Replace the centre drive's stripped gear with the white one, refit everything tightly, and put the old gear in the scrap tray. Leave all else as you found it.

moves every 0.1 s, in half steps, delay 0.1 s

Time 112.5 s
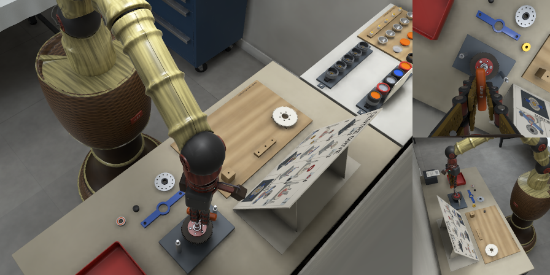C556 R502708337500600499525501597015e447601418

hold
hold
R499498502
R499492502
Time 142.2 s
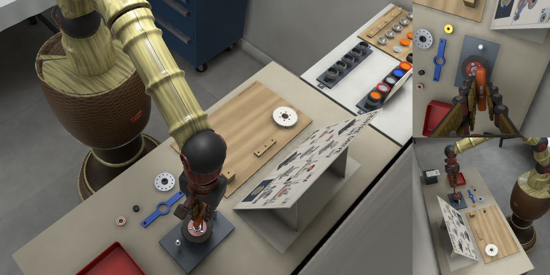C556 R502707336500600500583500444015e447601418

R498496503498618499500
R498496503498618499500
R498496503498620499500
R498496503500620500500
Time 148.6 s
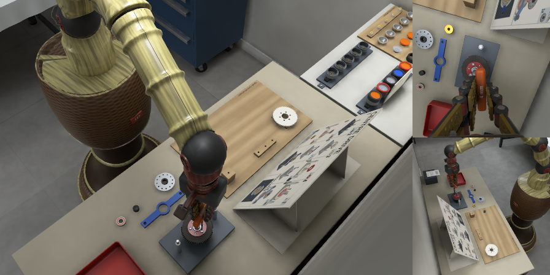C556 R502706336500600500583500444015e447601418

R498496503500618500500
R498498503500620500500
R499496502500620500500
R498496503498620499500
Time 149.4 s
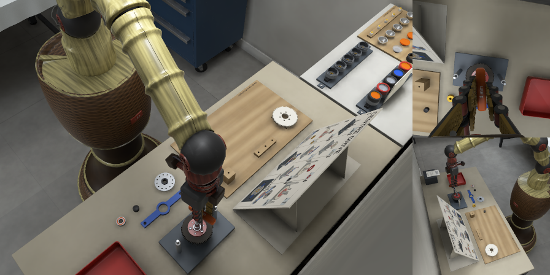C556 R502706336500600500427500432015e447601418

R500498504500620500500
R500496504498620499500
R498496503498620499500
R498496503500620500500
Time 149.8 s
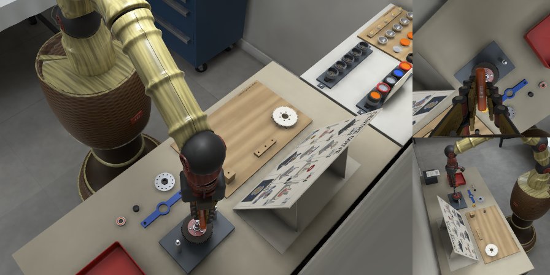C556 R502707336500600500400500499015e447601418

R500496504501620498500
R501496503498620499500
R501496503498620499500
R500496504498620499500
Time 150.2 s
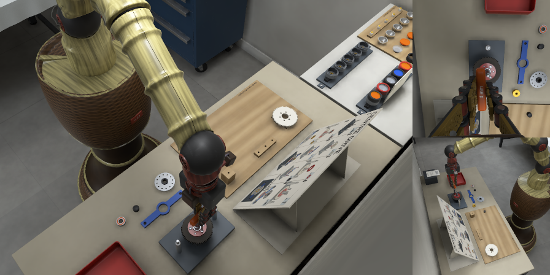C556 R502707337500600500441500581015e447601418

R500496504498618499500
R500498504500614500500
R501498503500590500500
R501498503500560500500
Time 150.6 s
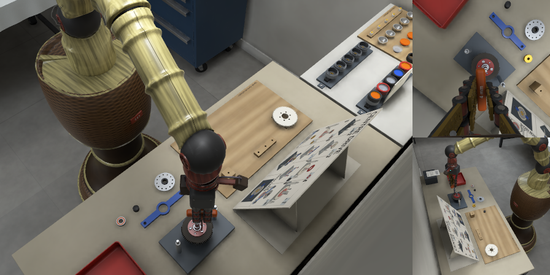C556 R502707337500600500510500600015e447601418

R501502503498530499500
R498506503
R498504503500502500500
hold
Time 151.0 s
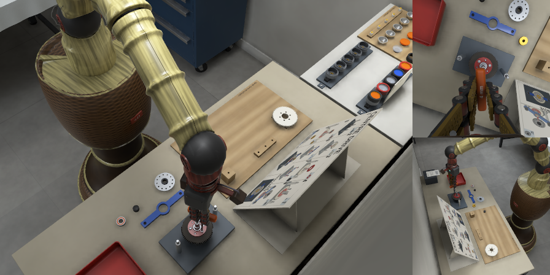C556 R502708337500600499537501593015e447601418

hold
hold
R498498503500460500500
R498498503500420500500
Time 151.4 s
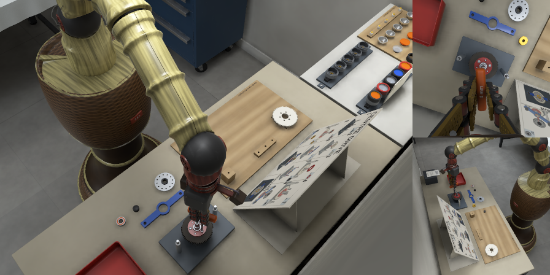C556 R502708337500600500537500593015e447601418

R498498503500400500500
R498498503500398500500
R498498503500398500500
R498498503499398502500
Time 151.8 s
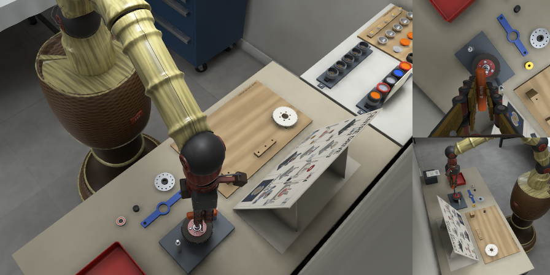C556 R502708337500600500476500597015e447601418

R499498502499398502500
R499498502502406501500
R499498502502440501500
R499498502500476500500
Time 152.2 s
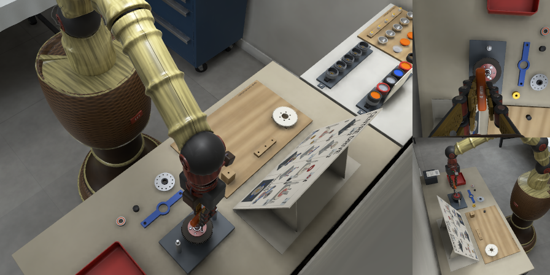C556 R502708337500600500419500558015e447601418

hold
hold
R498490503
R498484503
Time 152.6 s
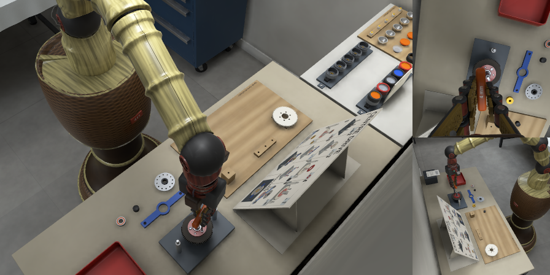C556 R502708337500600500413500549015e447602418

R500480504
R500484504
R504490505500506500500
R506496509500512500500
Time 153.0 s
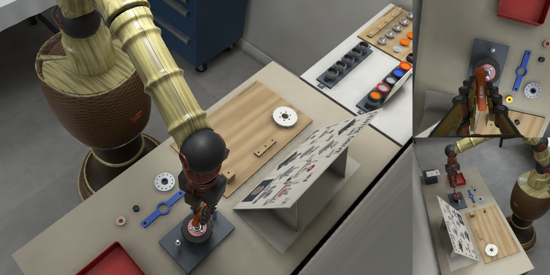C556 R502706337500600500413500550015e447600419

R508498517500516500500
R507498523500516500500
R501496529498516499500
R495498532500516500500
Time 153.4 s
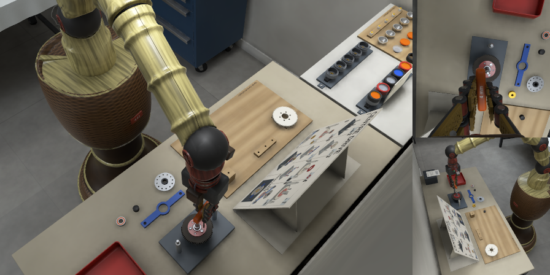C556 R503706339500600500418500558015e447600420

R488498528500516500500
R483500520500516500500
R483502513500516500500
R486504508500514500500
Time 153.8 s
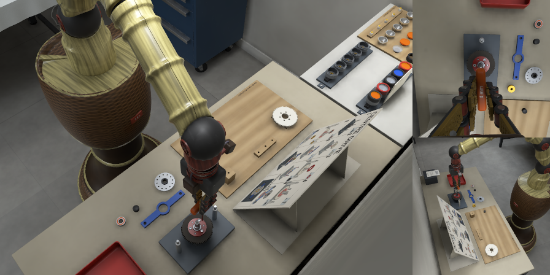C556 R501707344500600500426500568015e445597424

R493500503500510500500
hold
R499498502
hold
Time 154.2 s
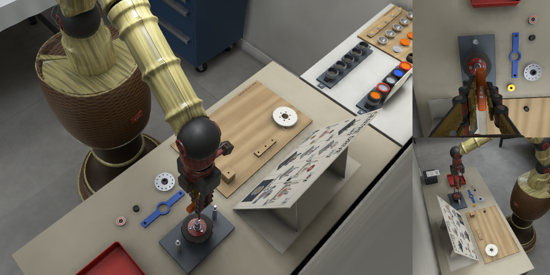C556 R500708345500600500430500572015e445597424

hold
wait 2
R498498503
hold
R499500502
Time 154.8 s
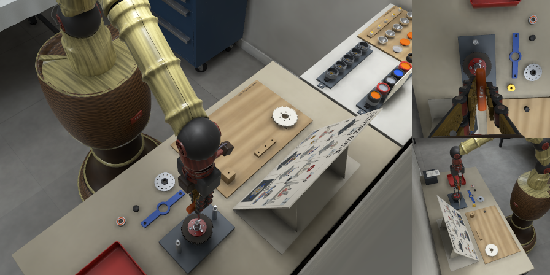C556 R500708345500600500430500572015e445597424

R501502503
R501506503
hold
R498500503
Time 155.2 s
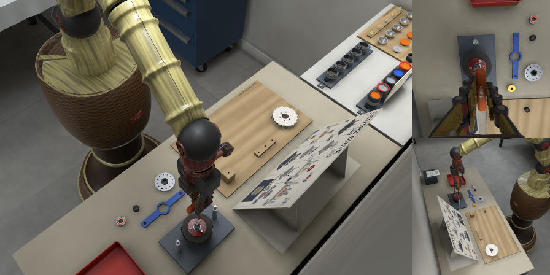C556 R500709345500600500430500572015e445597423

hold
hold
R499498502500454500500
R499498502500408500500
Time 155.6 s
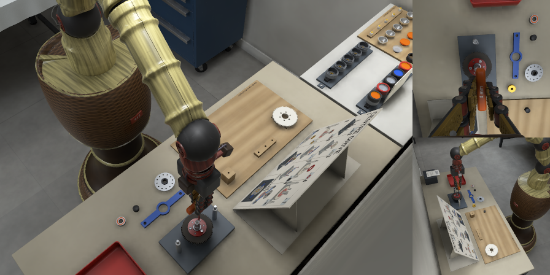C556 R500709345500600500429500570015e445597423

R499498502500384500500
R499498502500382500500
R499498502500380500500
R499498502500382500500
